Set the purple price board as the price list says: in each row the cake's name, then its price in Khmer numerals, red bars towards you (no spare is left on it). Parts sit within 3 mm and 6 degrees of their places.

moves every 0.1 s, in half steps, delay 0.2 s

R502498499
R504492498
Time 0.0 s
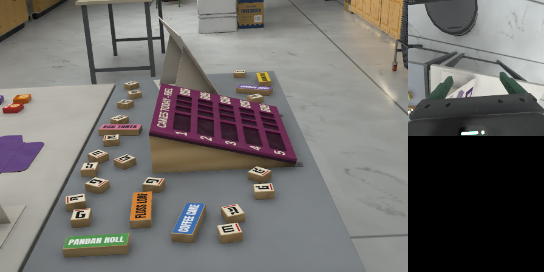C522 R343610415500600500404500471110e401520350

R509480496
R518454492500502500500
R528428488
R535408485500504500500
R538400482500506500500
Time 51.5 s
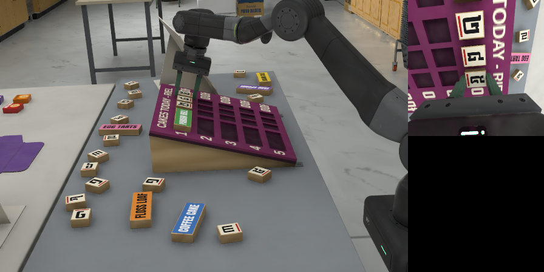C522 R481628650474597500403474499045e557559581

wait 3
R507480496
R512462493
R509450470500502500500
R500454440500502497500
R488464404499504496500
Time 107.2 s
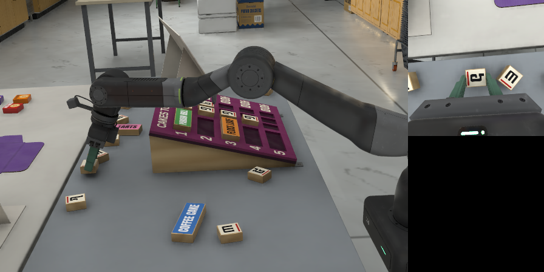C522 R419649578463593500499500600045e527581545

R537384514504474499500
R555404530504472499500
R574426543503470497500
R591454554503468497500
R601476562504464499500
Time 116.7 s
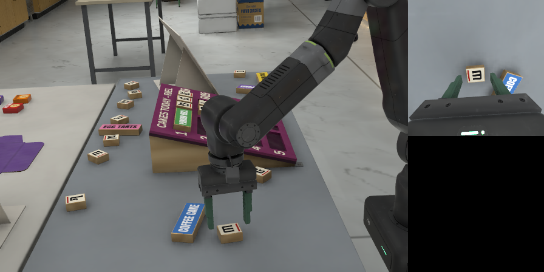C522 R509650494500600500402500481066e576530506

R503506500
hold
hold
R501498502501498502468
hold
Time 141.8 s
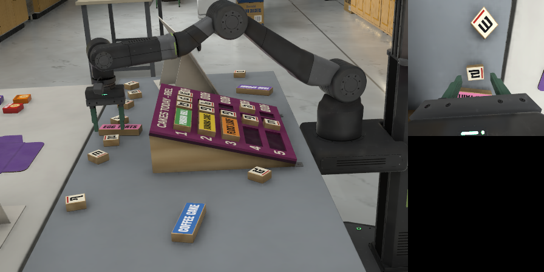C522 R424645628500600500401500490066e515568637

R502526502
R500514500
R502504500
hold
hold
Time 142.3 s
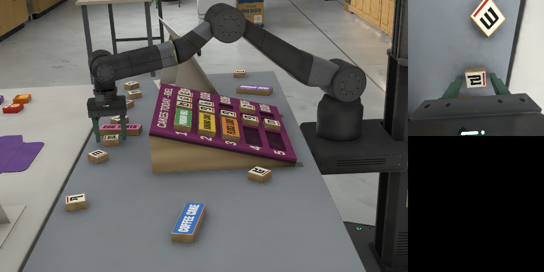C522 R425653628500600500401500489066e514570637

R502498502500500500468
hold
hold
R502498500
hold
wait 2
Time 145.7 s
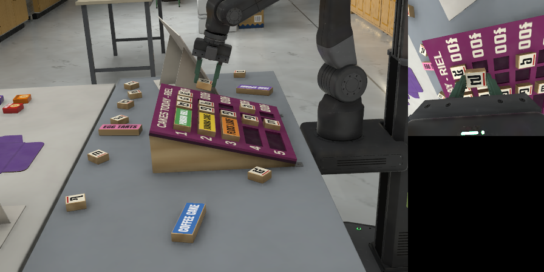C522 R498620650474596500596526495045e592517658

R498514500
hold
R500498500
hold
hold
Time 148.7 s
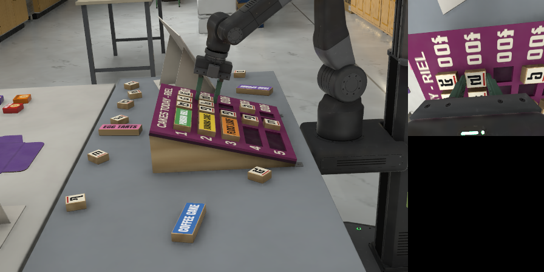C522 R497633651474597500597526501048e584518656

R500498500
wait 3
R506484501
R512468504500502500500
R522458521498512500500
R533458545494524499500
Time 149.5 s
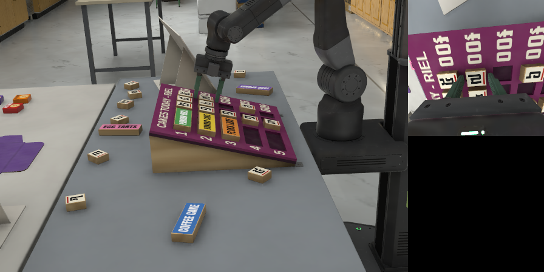C522 R497630651474597500597526501056e585518656

R545472576490538497500
R552488599489550495510
R552502612487560494500
R552508614484568496500
R552510614485574494500
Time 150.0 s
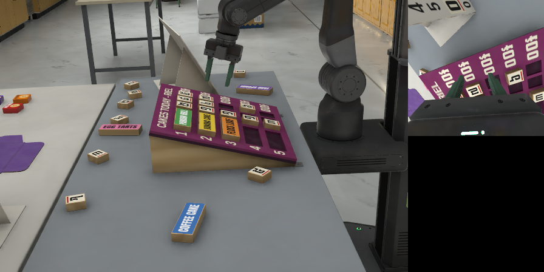C522 R508623669477597500592522468056e597517661

R552510614485578492500
R548510613485582492500
R546512611487584492500
R545512609489584493500
R539510608489584493500
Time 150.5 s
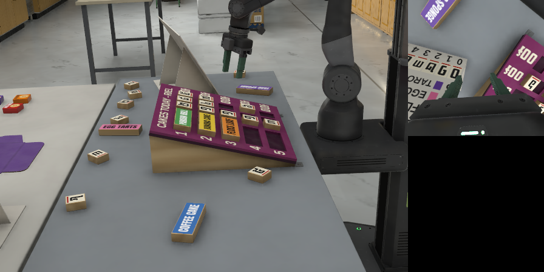C522 R520626699482598499549508413066e599516663

R531510607489584493500
R526510608491584493500
R520510611491584493500
R516510613493586493500
R509512616493586493500
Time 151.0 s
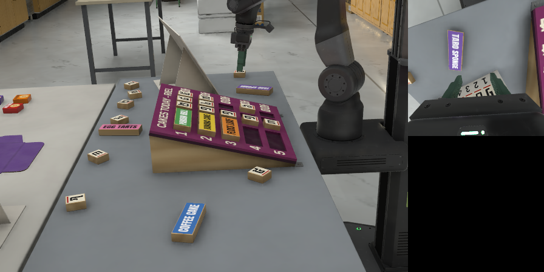C522 R529628727488599500475497403066e590518671

R505512618495584493500
R503512619495582491500
R503510621497582494500
R504510624499578494500
R505512622499570494500
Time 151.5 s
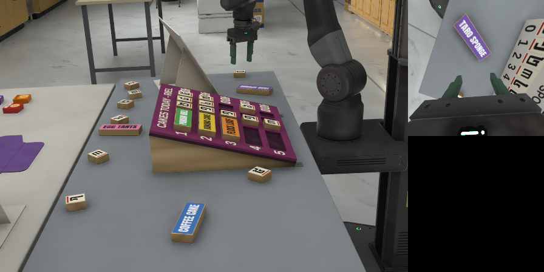C522 R531631759495600500414495449066e577524689

R503516619499564496500
R504522613501556496500
R503532587502542496500
R503538555502528498500
R501534524502514500500
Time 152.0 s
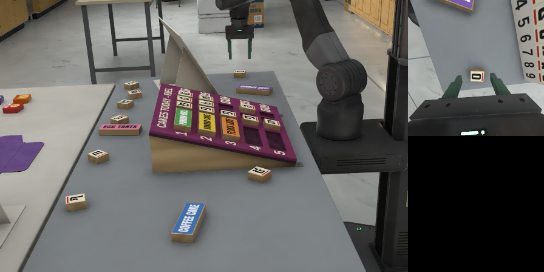C522 R531636791500600500400500507066e567536713

R501524506
R500512498
hold
R500500498500500500500
hold
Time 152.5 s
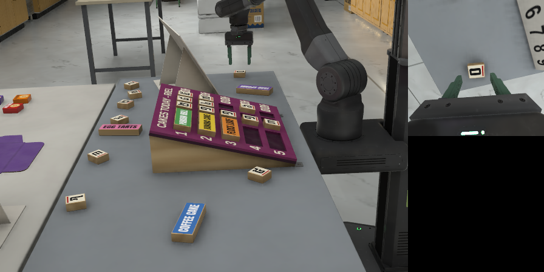C522 R531643796500600500401500516066e564542720

R500502498
R499516496
R499532496
R499540496
R500538498500498500500
R500526498
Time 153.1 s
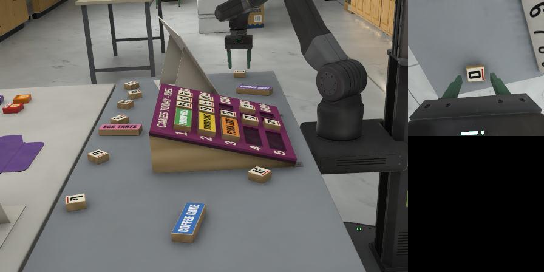C522 R531648796500600500401500516066e563544721

R502514498
hold
R502500498
R500498498500500500468
hold
hold
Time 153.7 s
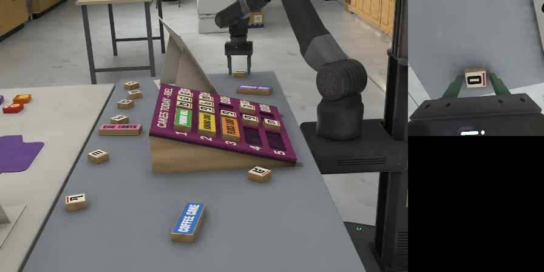C522 R531653795500600500401500516066e561546723

hold
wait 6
R502498496
hold
hold
hold
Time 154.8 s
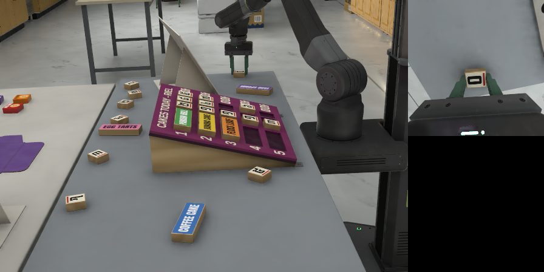C522 R531653795500600500401500516045e561546723

R500482498
R501466492500496500500
R498454466500484502500
R494452437501472504500
R492456404501458504500
R491466384499448504500
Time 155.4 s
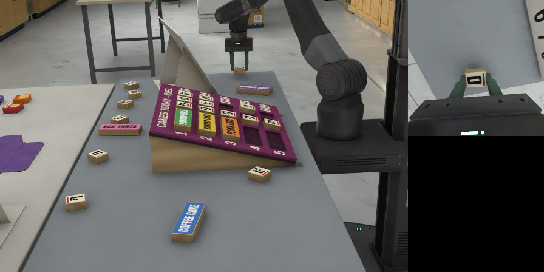C522 R531648792500600500401500511045e563542719

R490476376501438504500
R488480373501432504500
R488480373503426504500
R488480373503422506500
R490480376505418507500
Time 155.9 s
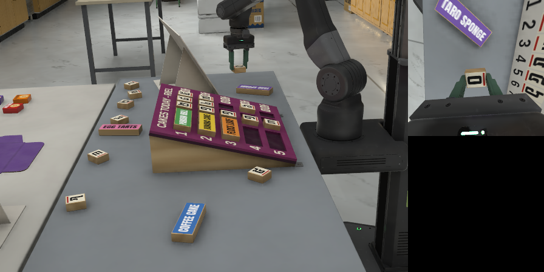C522 R528639763496600501408496461045e570528697

R490482376505416507500
R488482377507414507500
R487482379507414507500
R487480379509414505500
R487480379511416505500
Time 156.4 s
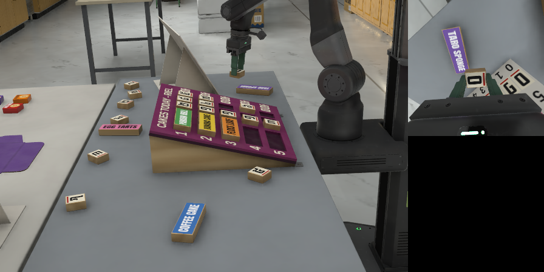C522 R525635730489599501461496408045e582520677

R487482379511416507500
R487482379511414507500
R487482379513416506500
R488480377513418506500
R486480373513420506500
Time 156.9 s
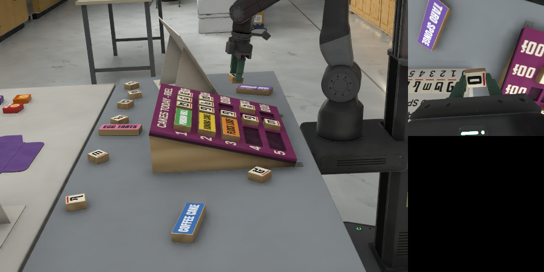C522 R522630698483599501538507408045e598517664

R486480373515422506500
R486482373515428506500
R486482373513434506500
R484488373512440504500
R481496379510448503500
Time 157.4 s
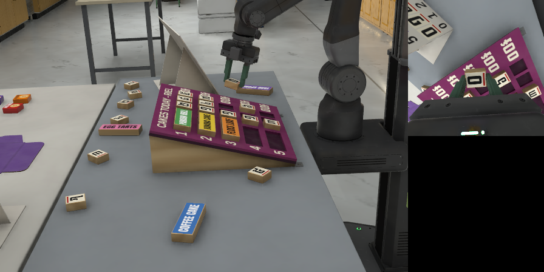C522 R519625665477597502588521458045e609516663

R482514407508462503500
R483528441504476502500
R485530474
R489524493500496500500
hold
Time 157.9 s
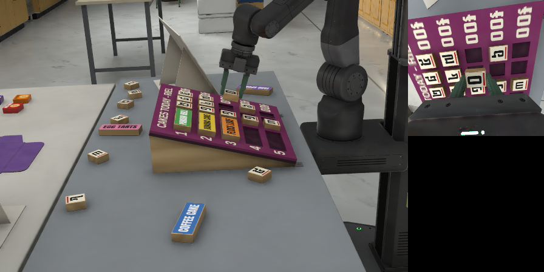C522 R516627638474597501597526500045e602516661

R498504500
hold
hold
hold
hold
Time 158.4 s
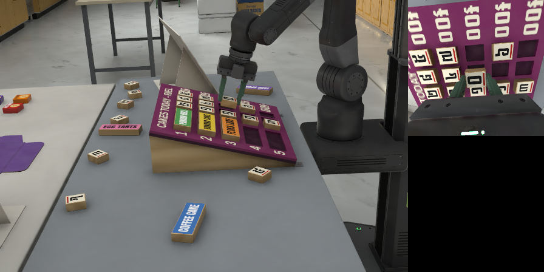C522 R514630637474597500597526502045e598516659

R500500502
R499500504
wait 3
R500508500
R498518498
R496520498
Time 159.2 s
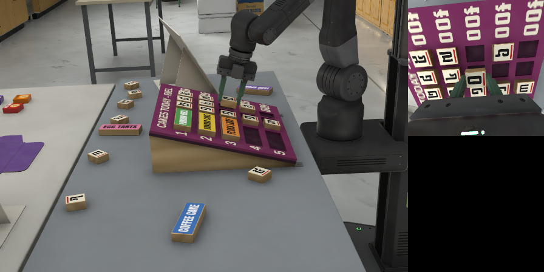C522 R514630638474597500597526502045e598517659

R496518499
R496518501
R498514502
R498510502
R498506502
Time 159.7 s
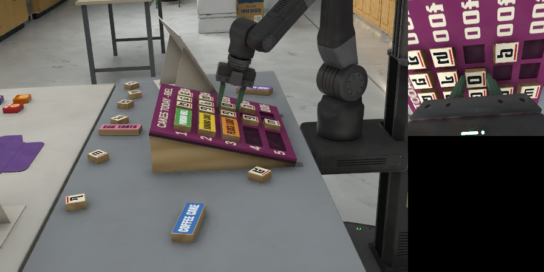C522 R513636637474597500597526502045e594517656

hold
R500500500
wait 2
R500500500498502500511
hold
R500498500500500500500
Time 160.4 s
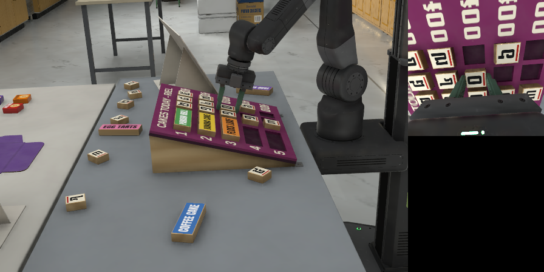C522 R513637637474597500597526502045e592517655

hold
hold
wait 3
R506484501
R506466503
R491452509500496500500
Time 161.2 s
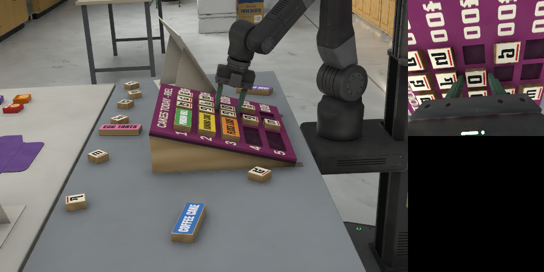C522 R513637637474597500597526501056e592517655

R465446518502492498500
R430452529502488496500
R402462540505484495510
R387472544505480493500
R385476544505476493500
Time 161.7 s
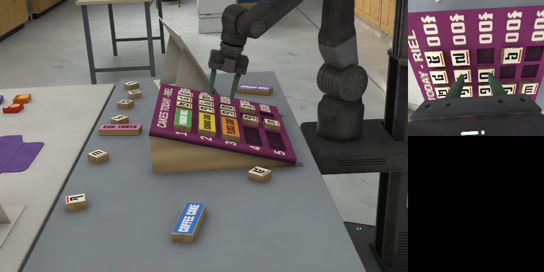C522 R506625641475597500597525506056e595517658

R387478544505476493500
R387478544507474493500
R387478544507472491500
R387478544505472491500
R387478544503472492500
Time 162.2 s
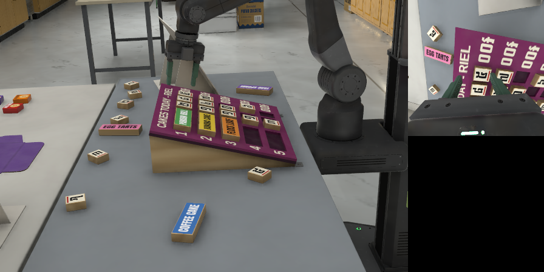C522 R475618652483599500595516528066e569522654

R387480544503472492500
R390482542503472492500
R392490541503474494500
R400514540501476494500
R413544533501476494500
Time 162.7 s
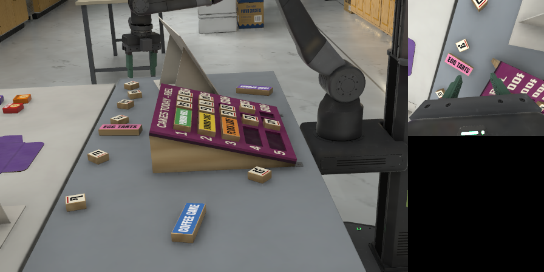C522 R445613663492600500585507553066e540538656

R436578524501478494500
R464600514501482496500
R487602506500486498500
R498590500500488498500
R502564498
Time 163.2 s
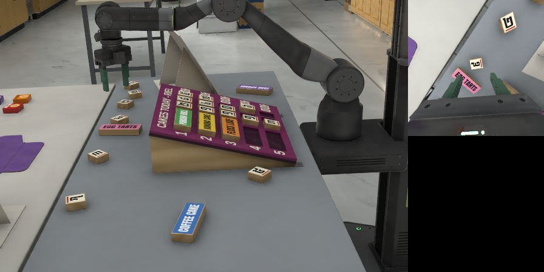C522 R424628671499600500572501569066e517561658

R502540498
R502516500
hold
hold
hold
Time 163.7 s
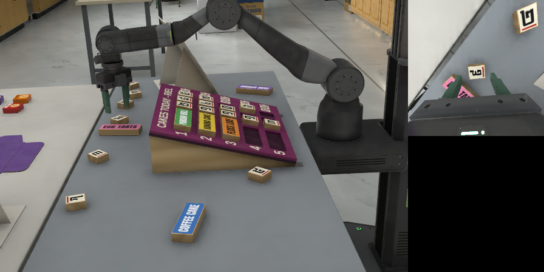C522 R424644671500600500568500573066e514565658

hold
hold
R504496499
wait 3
R504516502500498500500
R505532505502496500500
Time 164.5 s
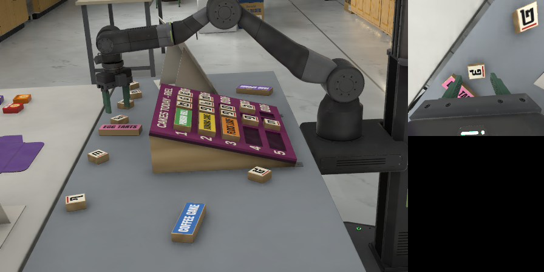C522 R424643671500600500568500573066e514565658

R504540502
R502536500500498500500
R502526500
R502514500
hold
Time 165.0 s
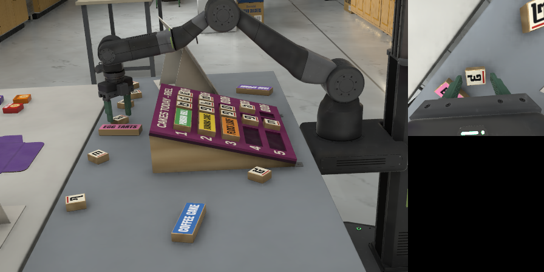C522 R425652671500600500567499575066e513567658

R502500500
R502498500500500500468
hold
hold
hold
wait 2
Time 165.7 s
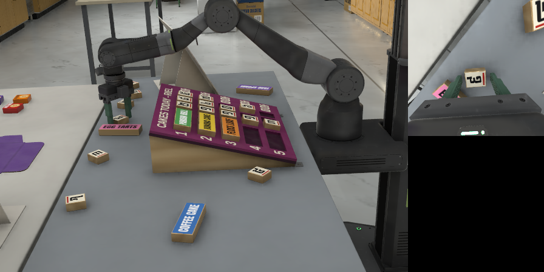C522 R425653671500600500567500575057e512567658

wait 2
R502482500
R502462500500502502500
R502428500500506502500
R504402499499512504500
R513384496499516506500
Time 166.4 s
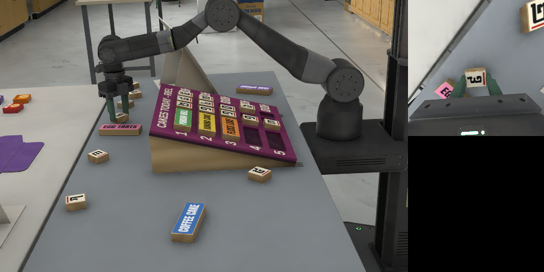C522 R425650671500600500567500574045e513566658

R529384494499520506500
R556400487499522506500
R585424481499524506500
R606452475499526508500
R614476472497528508500
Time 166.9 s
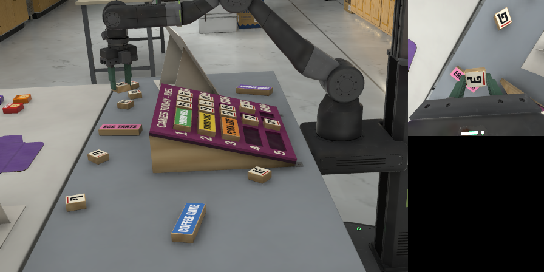C522 R431622670495600500578504563045e525551658

R619492471497528508500
R621496471497528508500
R621498471497528508500
R620498473495528507500
R620498473495528507500
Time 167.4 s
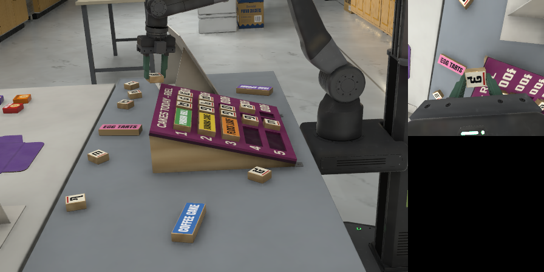C522 R461616663487599500590512541045e556528656

R621498471495526507500
R621500471495524507500
R620502473495524507500
R616514473495522505500
R604530475496518503500
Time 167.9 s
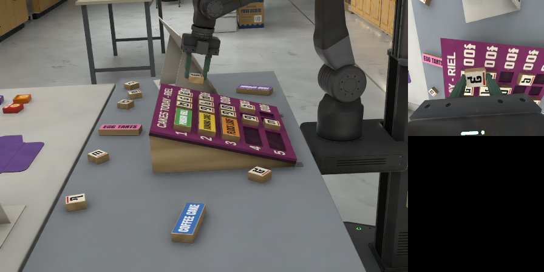C522 R493616656479598500596521517045e588518658

R571548483496512503500
R536556490496508501500
R509548495498504500500
R498534498
R498516500
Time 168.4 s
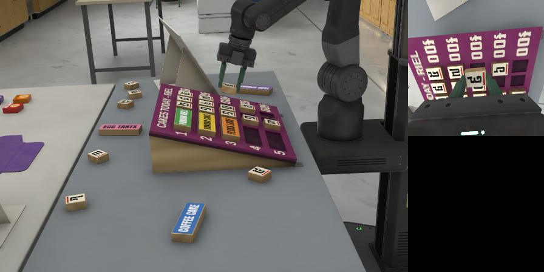C522 R515627650474597500597526501045e604516662

hold
R500500500
hold
hold
hold
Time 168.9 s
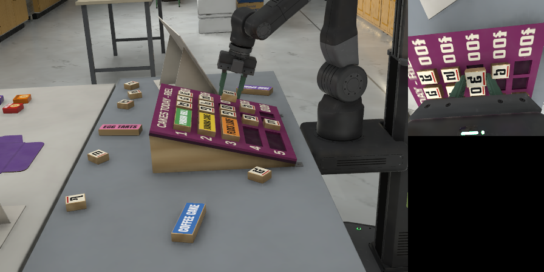C522 R515630650474597500597526501045e602516661

R500500502
R498500502
hold
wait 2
R500510500
R498520500
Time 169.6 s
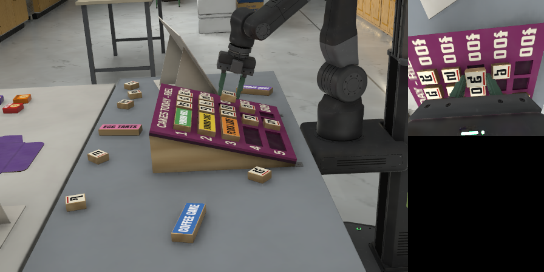C522 R514630650474597500597526501045e601516661

R494524499
R494520499
R496516499
R498512502
R498510502
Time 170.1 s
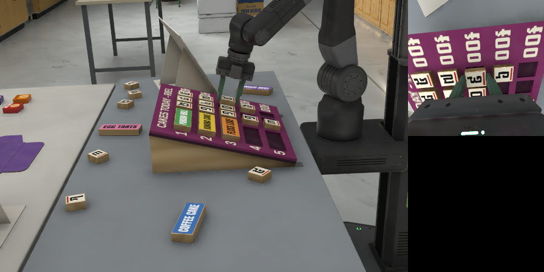C522 R513634650475597500597525501045e597517659

R498508500
hold
hold
hold
R502500502500500500511
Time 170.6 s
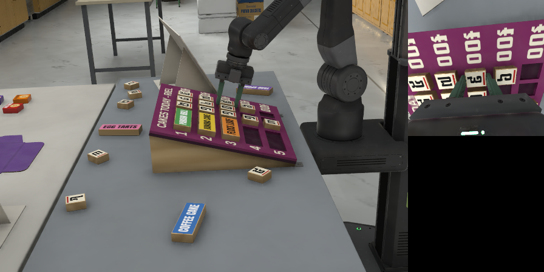C522 R513637650474597500597526501045e594517658

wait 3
R500498500
hold
hold
R500500500
hold
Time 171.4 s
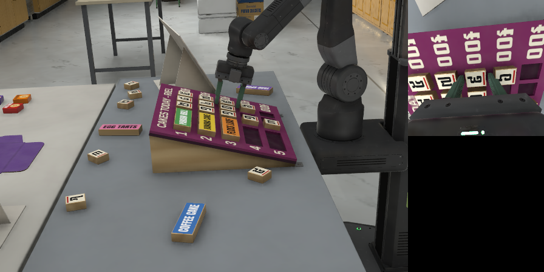C522 R513637650474597500597526501056e594517658

hold
R506482501
R506464501500502500500
R488450500498510500500
R460446499494518497500
R421450500493530495500
R393460500491540493510
R377470500489548493500
